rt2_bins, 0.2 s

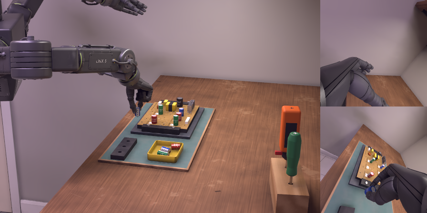R 486 -185 929, 0 0 -100, 64 77 0, 4, tips 13 28 104, 13 51 105, 6 38 53, -8 35 48, -18 35 43. L 528 240 1156, 83 -33 -45, -34 -94 7, 81, tips 13 10 103, 18 -89 104, 3 -89 105, -11 -90 102, -24 -88 86. Camera 402 -1690 1480, 10 94 -34, 99 -10 0

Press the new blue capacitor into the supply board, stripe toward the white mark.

0 135 138 129 129 128 81 255 128 128 128 128 128 128 128 128 128 128 128 128 128 128 128 128 128 128 128 128 128 0 128 128 128 128 128 128 128 128 128 128 128 128 128 128 128
